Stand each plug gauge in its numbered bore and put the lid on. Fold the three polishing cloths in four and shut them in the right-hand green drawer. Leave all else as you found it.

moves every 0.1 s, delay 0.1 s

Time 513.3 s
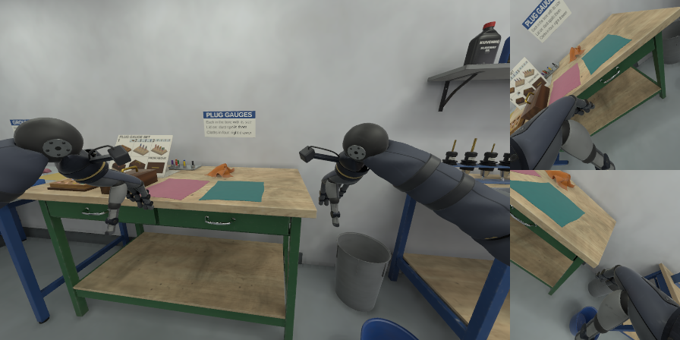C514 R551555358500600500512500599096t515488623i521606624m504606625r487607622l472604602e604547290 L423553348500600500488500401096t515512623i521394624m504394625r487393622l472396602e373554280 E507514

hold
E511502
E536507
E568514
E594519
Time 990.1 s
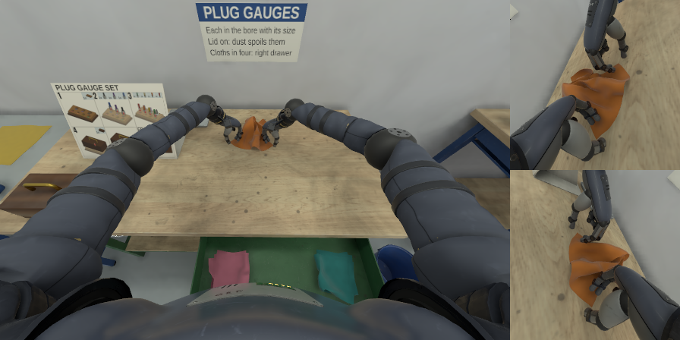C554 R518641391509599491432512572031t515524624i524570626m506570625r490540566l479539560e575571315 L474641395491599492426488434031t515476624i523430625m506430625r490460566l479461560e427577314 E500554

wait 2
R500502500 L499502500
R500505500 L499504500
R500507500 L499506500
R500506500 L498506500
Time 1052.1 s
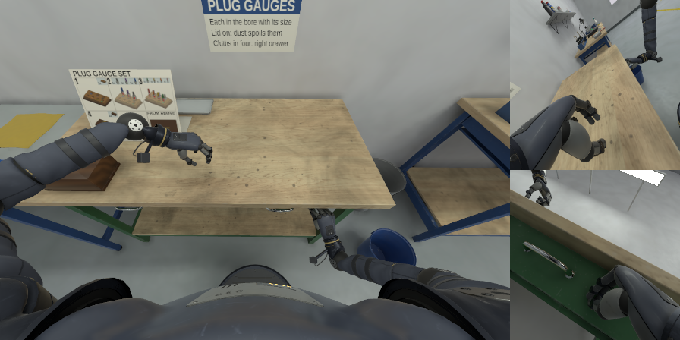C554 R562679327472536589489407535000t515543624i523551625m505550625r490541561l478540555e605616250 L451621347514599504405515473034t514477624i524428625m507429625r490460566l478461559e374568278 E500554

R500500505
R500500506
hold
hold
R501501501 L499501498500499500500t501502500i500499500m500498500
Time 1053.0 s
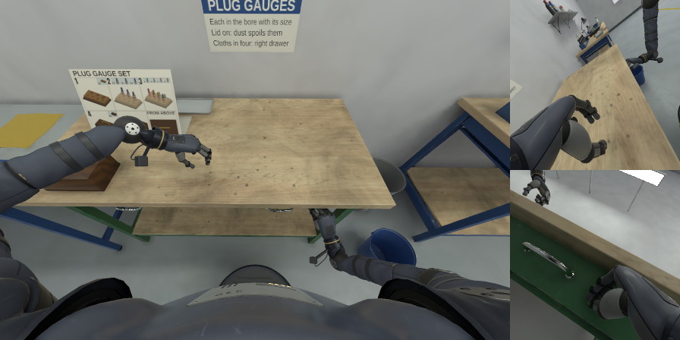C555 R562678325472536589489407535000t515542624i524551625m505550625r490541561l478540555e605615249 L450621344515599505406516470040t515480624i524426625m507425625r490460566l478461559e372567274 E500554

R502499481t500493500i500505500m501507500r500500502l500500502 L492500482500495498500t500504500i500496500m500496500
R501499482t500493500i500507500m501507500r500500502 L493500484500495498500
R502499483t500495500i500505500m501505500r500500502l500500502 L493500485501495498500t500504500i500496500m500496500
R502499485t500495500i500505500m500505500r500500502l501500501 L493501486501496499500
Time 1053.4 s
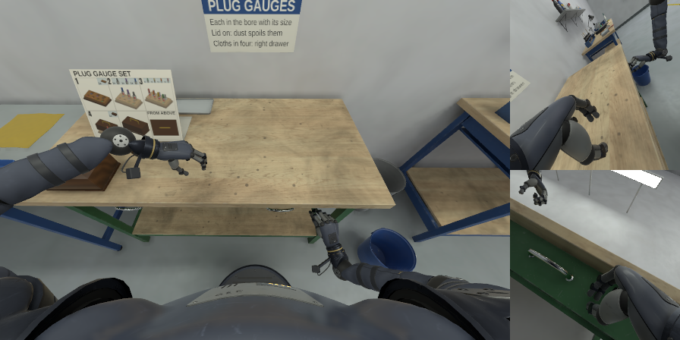C554 R563678318472536589489407535008t515535624i524558625m506559625r490541564l478540558e608614246 L446621337517598507409518463048t515485624i524422625m507421625r490460566l478461559e367565266 E500554

R502499487t500495500i500505500m500505500l501500501 L494500487500496499500t500504500i500496500m500497500
R501499489t500496501i500505501 L494501489500496499500
R501498491499500500500t500496501i500505501m500504500l500499501 L494501491501496499500t500503500i500497500m500497500
R502498492498500499500t500496500i500505500m500504500 L494502491501496499500
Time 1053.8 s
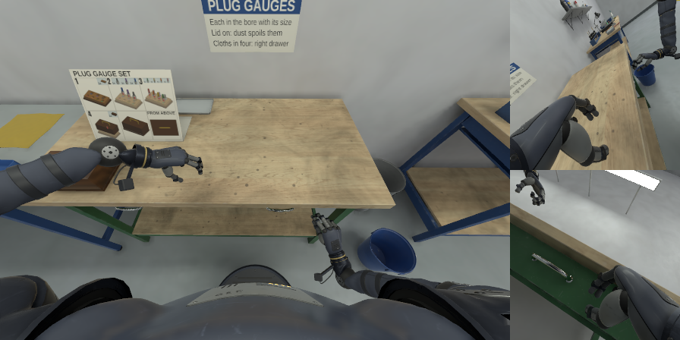C554 R563678312472536589489407535021t515529624i524564625m506565625r490541565l479540559e609613243 L444621332518598509412520457056t515489624i524418625m507418625r490460566l478461559e364562259 E500554

R502498492t500497500 L494502490500496499500t500503500i500497500m500497500
R502498491499499500500t500495500i500505500m500505500 L494501490501496499500m499497500
R502498491499499500500l501500500 L494501491501496499500t500503500i500497500
R502498492t500494500i500505500m500505500 L494502491501496499500t500503500i500497500m500497500
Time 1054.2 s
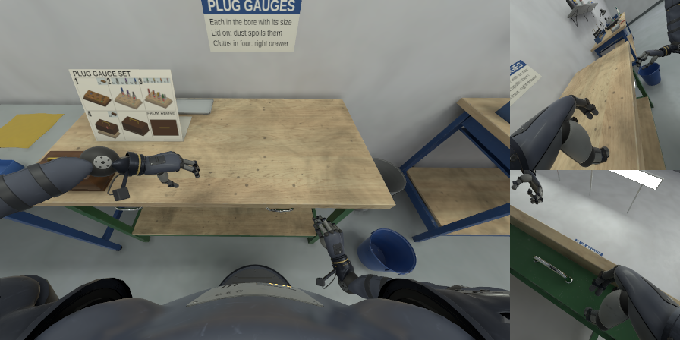C554 R564677308472538588488408537030t515525624i524569625m506569625r490541566l478539560e612611241 L441621328519597511415522453061t515491624i524415625m507415625r490460566l478461559e363559253 E500554

R502498492499499499500t500497500i500503500 L494502491501496499500t500503500
R502498492t500494500i500505500m500506500 L494501491501496499500t500503500i500497500m500497500
R501497492498500500500t500497500i500503500m500503500 L493501491500496499500t500503500m500497500
R501497491498500500500t500494500i500506500m500506500 L493502490500496499500t500503500i500497500m500497500
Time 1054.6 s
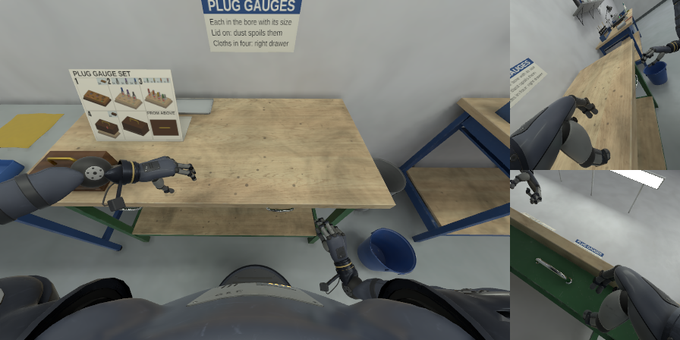C554 R565676305471540587487408538040t515519624i524574625m506575625r490541566l479539560e614609240 L438622324520597514418524448068t515494624i524412625m506412625r490460566l478461559e362556247 E500554

R502498491t500497500i500503500m500503500 L494502490501496499500
R502498492499499499500t500493500i500506500m500506500 L494502491501496499500t500503500i500497500m500497500
R502498492t500497500i500503500m500502500 L494501491501496499500
R502498491499499500500t500493500i500507500m500506500 L494501491501496499500t500504500i500496500m500496500
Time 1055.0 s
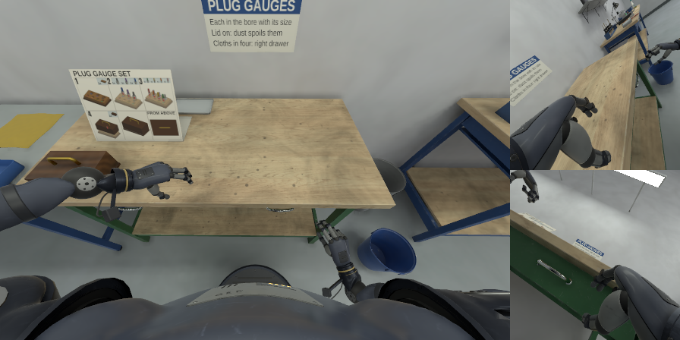C554 R566675301471542586486409540051t515514624i524580625m506580625r490541566l479539560e616607238 L436623320521597516422526443074t515497624i524409625m506409625r490460566l478461559e361553242 E500554

R502498491499500500500t500497500i500503500m500503500 L494502491501496499500m500498500
R502497492499500500500t500493500i500507500m500507500 L494502491500496499500t500504500i500496500m500497500
R502497492499499500500t500497500i500503500m500503500 L494502491500496499500m500497500
R502498492498499499500t501493500i500507500m500507500 L494502491501496499500t500503500i500497500m500496500
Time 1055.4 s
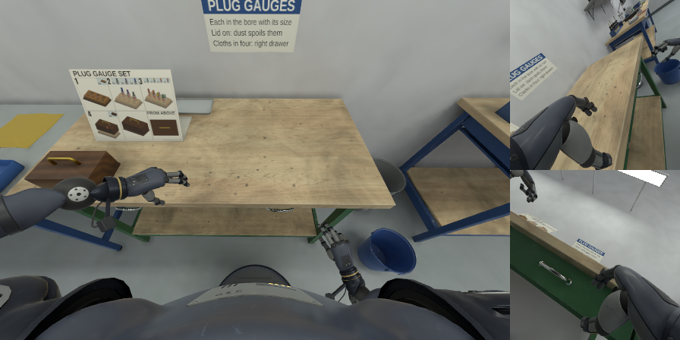C554 R566674298471544585486410541062t514508624i524586626m506586625r490541566l479539560e618605237 L433623316521596518426528439081t515501624i524405625m506405625r490460566l478461559e361549238 E500554

R502498492t501496500i500503500m500504500 L493502490501496499500t500503500
R502498491499500500500t500493500i500507500m500507500 L494501490501497499500t500503500i500497500m500497500
R502498491499500500500t500496500i500503500m500504500 L494501491501497498500t500503500m500497500
R502498492499499499500t500493500i500506500m500506500 L494502491501496498500t500503500i500497500m500497500
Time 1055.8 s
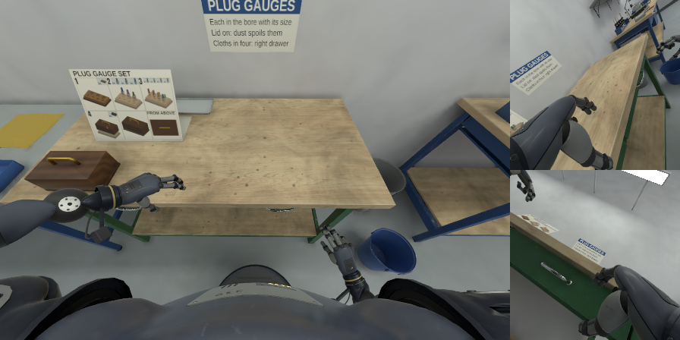C554 R567673294470546584485411543075t515502624i524592626m506592625r490541566l479539560e620603236 L430624312521595521430530435089t515505624i524401625m506401625r490460566l478461559e361546233 E500554

R501497492499499499500t500496500 L494502491501496499500i500497500m500497500
R501497492t500494500i500506500m500506500 L494502491501496499500t500502500m500497500
R502498491498500500500 L494501490500496499500t501502500i500498500m500497500
R502498491t500495499i499503500m500506500 L493501490500496499500t501502500i500498500m500497500
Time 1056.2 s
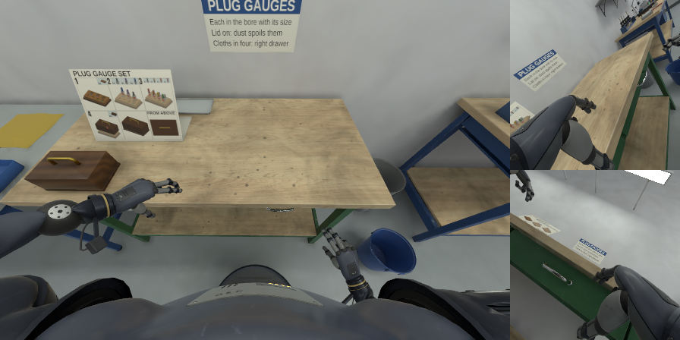C554 R568672290470547583484412544089t515495624i524599626m506598625r490541566l479539560e621601235 L428625309522595524435532432096t515509624i524397625m507398625r490460566l478461559e362545227 E500554

R502498492499499500500t500496499i500504499 L494502491501496499500t500503499i500498499m500497500
R502498493t500496499i500504499m500505500 L495501493501497499500
R502498494499500500500i500503499 L496501494500498499500
L498501496500498500500
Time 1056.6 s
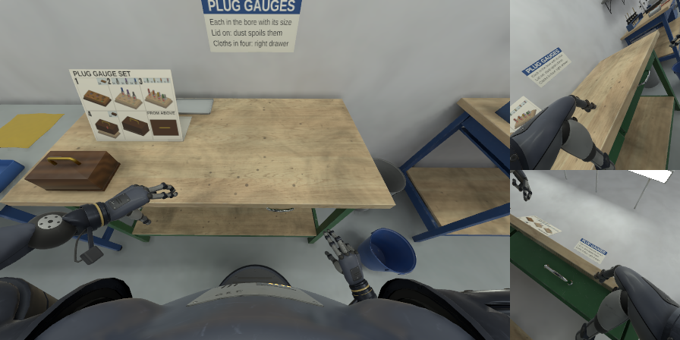C554 R569672287470549582483413546096t515489623i524604625m506604626r490541566l479539560e622599234 L425625305522594526439534429096t515512623i524398625m507394625r490460566l478461559e363546220 E500554

hold
L500500500500500500500
hold
hold
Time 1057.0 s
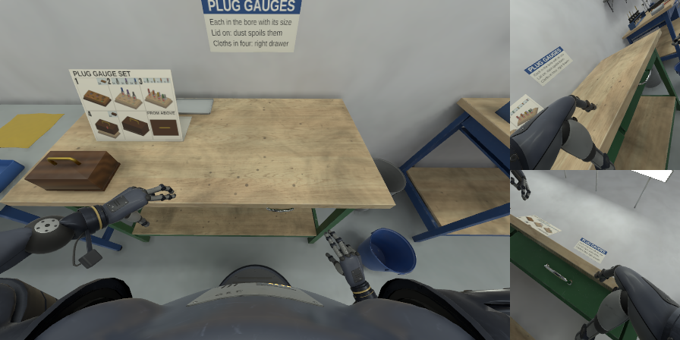C554 R569671286470549582483413547096t515488623i524606624m506606626r490541566l479539560e623599233 L425626304522594526440534428096t515512623i524399626m507394625r490460566l478461559e363546218 E500554

hold
hold
hold
hold
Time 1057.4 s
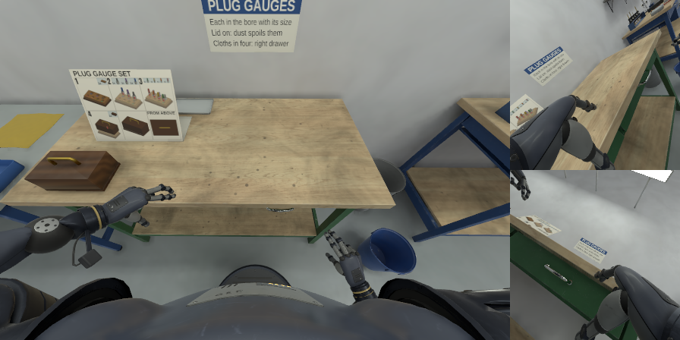C554 R569671286470549582483413547096t515488623i524606624m506606626r490541566l479539560e623599233 L425626304522594526440534428096t515512623i524399626m507394625r490460566l478461559e363546218 E500554

hold
hold
hold
hold
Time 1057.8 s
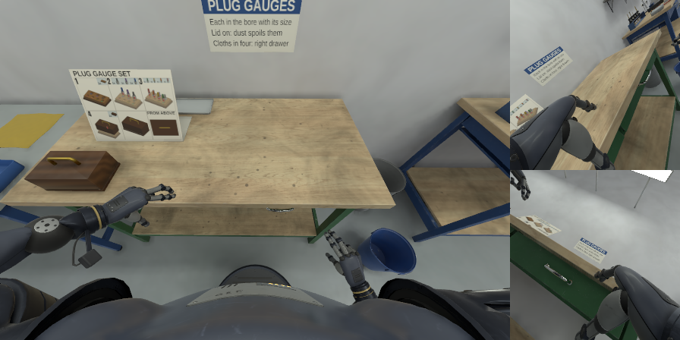C554 R569671286470549582483413547096t515488623i524606624m506606626r490541566l479539560e623599233 L425626304522594526440534428096t515512623i524399626m507394625r490460566l478461559e363546218 E500554

done
